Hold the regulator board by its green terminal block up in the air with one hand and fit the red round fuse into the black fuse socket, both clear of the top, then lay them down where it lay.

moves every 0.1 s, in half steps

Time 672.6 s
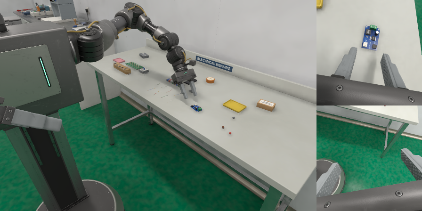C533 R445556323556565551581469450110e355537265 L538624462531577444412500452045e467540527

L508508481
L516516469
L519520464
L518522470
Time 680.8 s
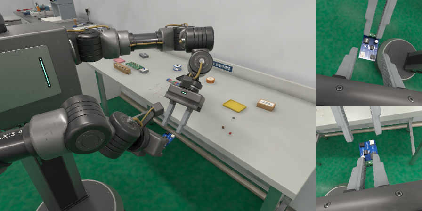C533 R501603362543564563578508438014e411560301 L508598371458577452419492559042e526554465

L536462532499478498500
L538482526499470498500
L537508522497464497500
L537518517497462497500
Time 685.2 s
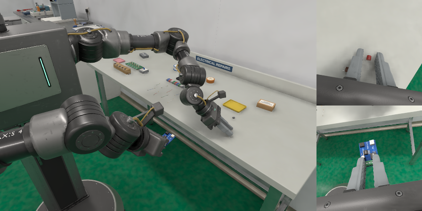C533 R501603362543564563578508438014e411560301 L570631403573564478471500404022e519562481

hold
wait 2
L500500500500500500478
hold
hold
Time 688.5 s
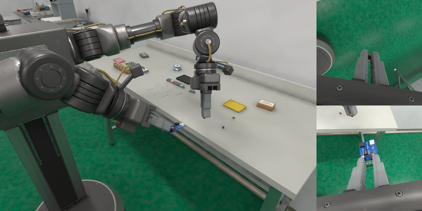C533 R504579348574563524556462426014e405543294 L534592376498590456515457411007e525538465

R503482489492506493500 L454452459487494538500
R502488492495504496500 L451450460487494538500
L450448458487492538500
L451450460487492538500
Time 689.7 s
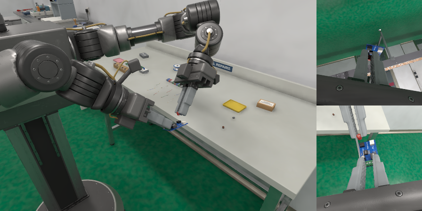C533 R504576346577561519552458426014e404541294 L512575355461569439546457422007e527541459

hold
hold
L500500500
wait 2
L500502500498490506500
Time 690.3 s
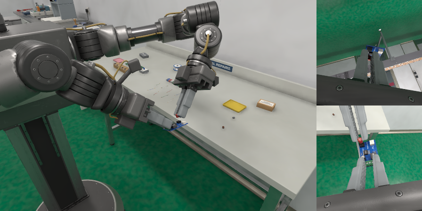C533 R504576346577561519552458426014e404541294 L512576355462569439546457422007e527541458

L500504500495478509500
L500506500492472512500
L500504500492474512500
L498502499495482509500
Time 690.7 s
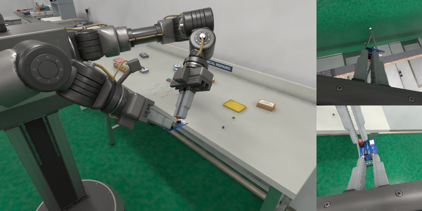C533 R504576346577561519552458426014e404541294 L512577355467564431561458432007e526545464

hold
hold
hold
hold
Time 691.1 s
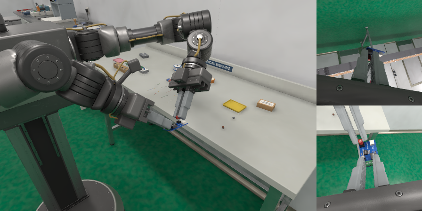C533 R504576346577561519552458426014e404541294 L512577354469563429564459435007e525545465

L500502500
L500504500500498500500
L501504498
L501504498
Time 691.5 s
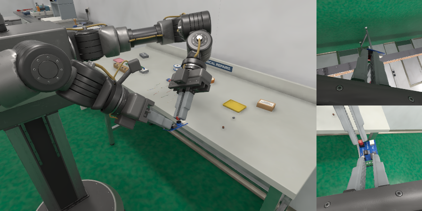C533 R504576346577561519552458426014e404541294 L512578354469563429565459436007e525545465

hold
hold
hold
L500500500500500500525
hold
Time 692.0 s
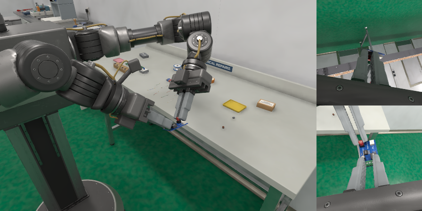C533 R504576346577561519552458426014e404541294 L512578354469563429565459436008e525546465

hold
hold
hold
R500500500502500501500 L501498502497500497500
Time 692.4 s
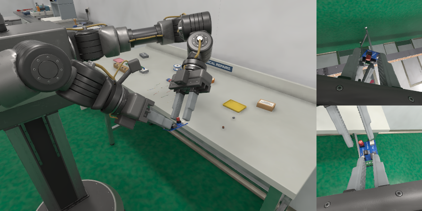C533 R504576346577561519552458426014e404541294 L512578354469563429565459436032e525546465

R500500500506498502500 L505496506494502494500
R500498500513494504500 L506494508487506488500
R501498498519492508500 L505494506480510483500
R501500496524492509500 L499494502475512480500
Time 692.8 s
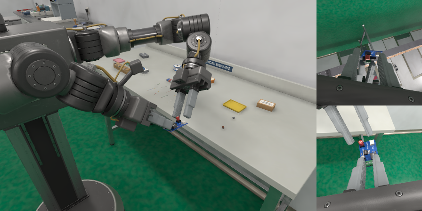C533 R504576346573562527556467424014e404543293 L513577355471558424557447438032e524547469

R503500497526492510500 L498494499473512477500
R503500497526490510500 L498494501473514477500
R503498497526490510500 L499494502473514477500
R501498496526490510500 L501496502473516477500
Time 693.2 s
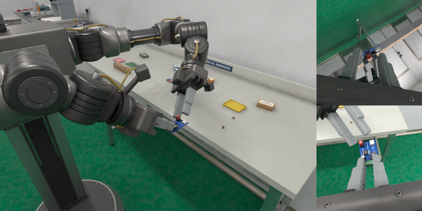C533 R505576345567561543563485424014e403546292 L513576355472548417542428444032e522550475

R501500496526490512500 L501496502473516477500
R503502497526490512500 L499496502475516478500
R502500499526492510500 L496496499475516480500
R502500499526492510500 L494496494473518479500
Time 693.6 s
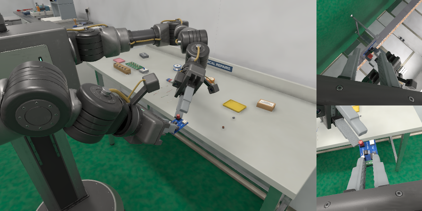C533 R506576345559557557568504427014e404548293 L513576355469538413524414454032e521552479

R502500499526492510500 L494498492473518479500
R503502497526490510500 L496498493473518479500
R502502499526490510500 L497498495475516480500
R502502499519494508500 L495498494483512487500
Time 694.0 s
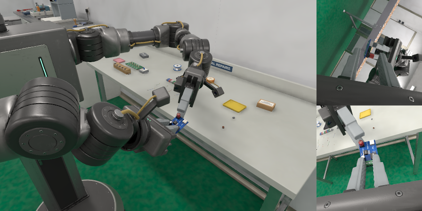C533 R506576345551549571572521433014e407550296 L512575354463527411507405468032e520554479

R500500500509498505500 L494502492492506493500
R498500499 L493500489496504499500
L495502490
L497500495500500500500
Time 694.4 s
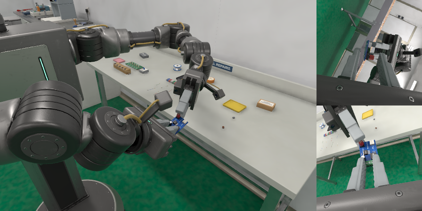C533 R506576344550548572571523434014e408550297 L511575352461525411505405471032e521555477

hold
hold
L498500499
L498500499
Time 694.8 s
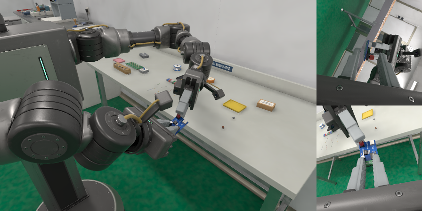C533 R506576344551548572571523434014e408550297 L511575352461525411505405471032e521555477

hold
L500500500500500500477
hold
L499500498
hold
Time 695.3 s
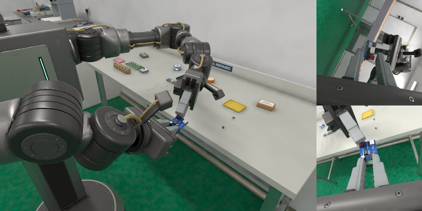C533 R506576344551548571571523434014e408550297 L511576352461525411505405471018e521555477

hold
R499500502500498500500
hold
hold
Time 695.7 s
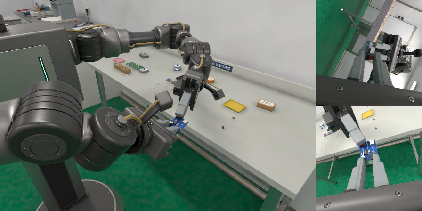C533 R506576344550548572572523434014e408550297 L511576352462525411505405471015e521555477

L498500499500500500504
hold
hold
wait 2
L499500498500500500515
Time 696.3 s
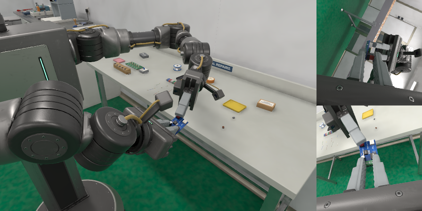C533 R506576345550548572572523434014e408550297 L511576352462525411505405471023e521555477

hold
L500500500
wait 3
L502496507500500500512
L506494516
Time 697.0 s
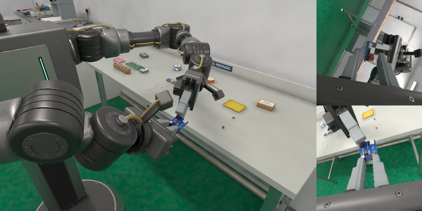C533 R506576345550548572572523434014e408550297 L511576352462525411505405471033e521555477

L511492526501502498500
R498502501 L509494532499504496500
R493508502501498502500 L504500528497508491500
R486516504501496502500 L494508521493514483500
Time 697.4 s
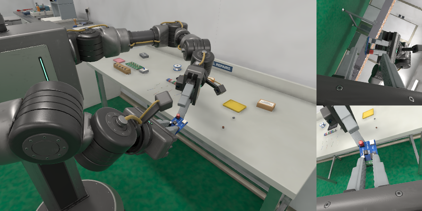C533 R506577345549548572572524435014e408550297 L513575358460526412501404471043e519554482

R481522507501492502500 L485514514491520474500
R479524506501492502500 L482518511492524472500
R479524508501492504500 L481520509492524470500
R477526508501492504500 L483520509490524470500
